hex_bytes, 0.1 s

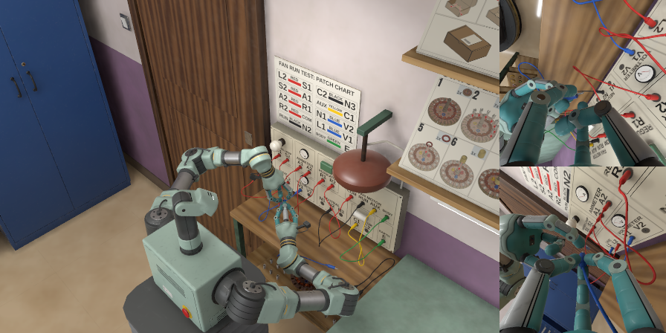R 44 1359 1415, -1 -25 97, 5 97 26, 6, tips 0 -12 146, 10 6 147, -9 6 146. L 40 1336 1451, 36 93 10, -6 -8 99, 29, tips 0 -29 103, 16 -9 146, -17 -10 146. Base. Camera 1551, -4 63 78, 100 7 0

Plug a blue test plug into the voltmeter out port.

80B7FF80C800800800FA98008008008008008008008008008918DF7C48578817E9CC7800800800800800800800800800800800800
